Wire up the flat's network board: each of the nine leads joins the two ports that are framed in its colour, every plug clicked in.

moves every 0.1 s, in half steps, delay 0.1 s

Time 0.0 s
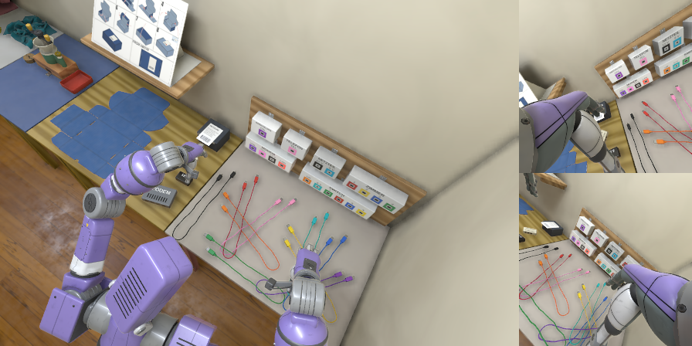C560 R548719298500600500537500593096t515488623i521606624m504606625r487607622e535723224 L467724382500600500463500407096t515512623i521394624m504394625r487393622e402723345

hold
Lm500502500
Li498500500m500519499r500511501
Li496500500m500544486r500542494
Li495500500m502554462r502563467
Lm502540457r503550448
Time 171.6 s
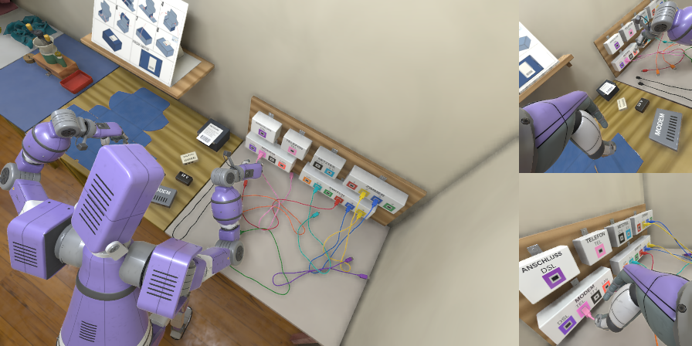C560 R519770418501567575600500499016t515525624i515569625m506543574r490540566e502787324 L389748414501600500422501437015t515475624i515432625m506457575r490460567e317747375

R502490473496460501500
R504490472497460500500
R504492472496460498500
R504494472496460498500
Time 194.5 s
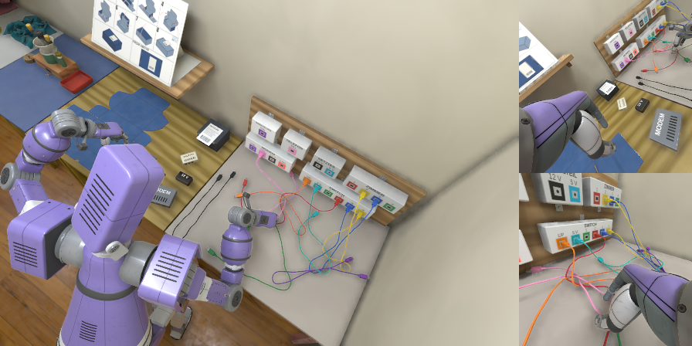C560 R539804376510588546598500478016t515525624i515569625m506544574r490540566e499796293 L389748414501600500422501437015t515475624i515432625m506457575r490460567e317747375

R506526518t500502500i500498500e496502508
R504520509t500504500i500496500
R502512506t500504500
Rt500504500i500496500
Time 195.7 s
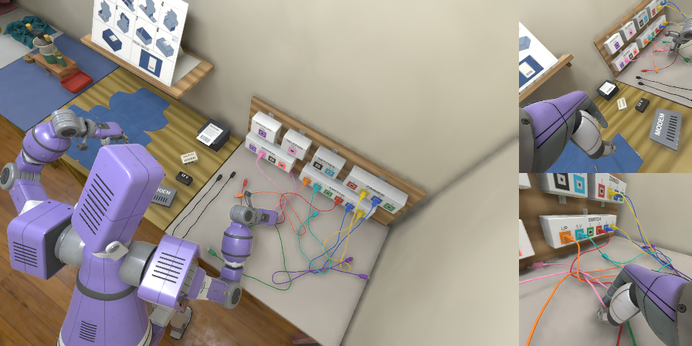C560 R540808379510588546598500478000t515536624i516557625m506544574r490540566e498797294 L389748414501600500422501437015t515475624i515432625m506457575r490460567e317747375

R499502498t500504500i501495500
R492500496t500504500i501495500
R484500492t500504500i501495499
R473498488t500506500i501494498
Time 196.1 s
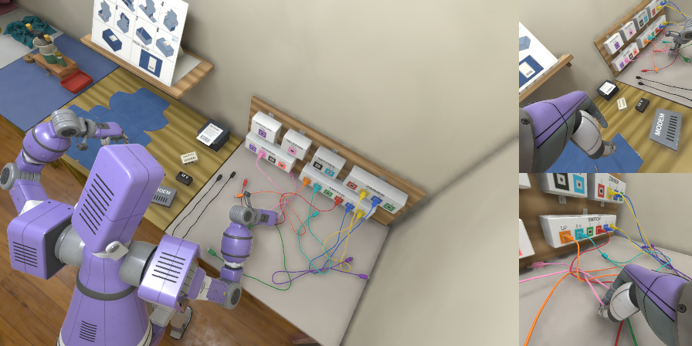C560 R538808378511588546598500478000t515540625i517552626m506544574r490540566e497797293 L389748414501600500422500437015t515475624i515432625m506457575r490460567e317747375

R467498482t500506499
R463498480t500507499
R464500482t501504498i500498499
R469500486t501508497i501493498m500500499r500500499
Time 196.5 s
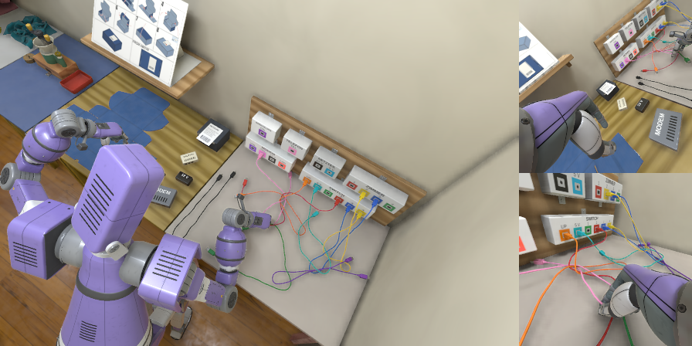C560 R532808374511588546598500478000t515542625i517552626m506544574r490540566e494798290 L389748414501600500422500437015t515475624i515432625m506457575r490460567e317747375

R473500488t502513495i502487495m500500497r500500497
R480498490t502514495i502486495
R488498494m500500497r500500497
R495500496m500500497r500500497
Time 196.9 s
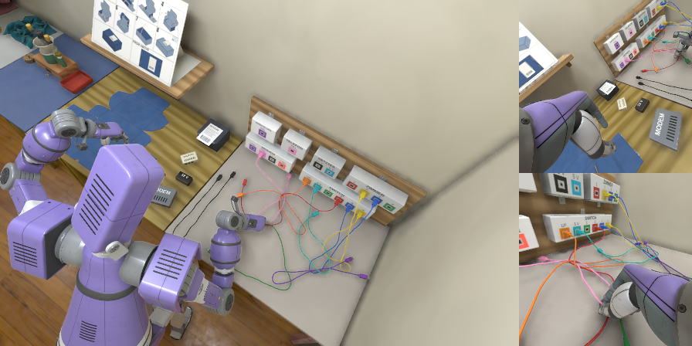C560 R527808372511588546598500478000t515542625i518551626m506544571r490540563e491799288 L389748414501600500422501437015t515475624i515432625m506457575r490460567e317747375

Rm500500497
Rm500500497r500500497
Rm500500497
Rm500500497r500501497
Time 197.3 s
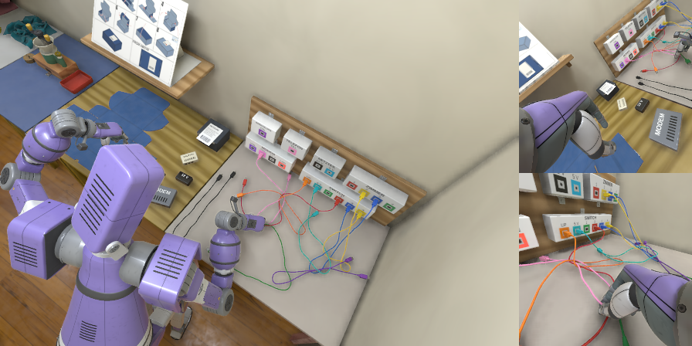C560 R527808372510588546598500478000t515542625i518551626m506544567r490540559e491799287 L389748414501600500422501437015t515475624i515432625m506457575r490460567e317747375

Rm500500497
Rm500500497r500501498
Rm500501498r500501498
R497500500
R492500496500498500500r500501499e504498492
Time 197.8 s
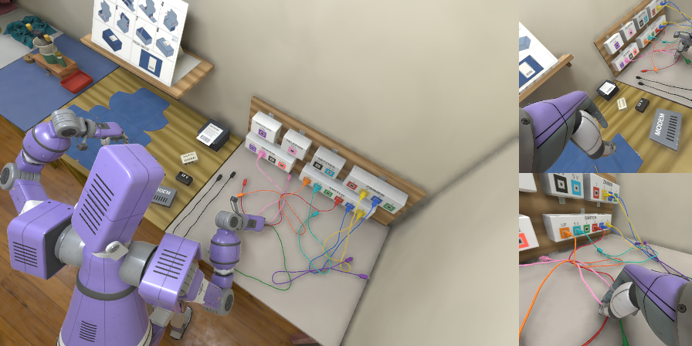C560 R527808372510588546598500478000t515542625i518551626m506544563r490542556e491799287 L389748414501600500422501437015t515475624i515432625m506457575r490460567e317747375

R482502493500494500500
R476502491500488500500
R470504487500484500500
R474502489500486500500
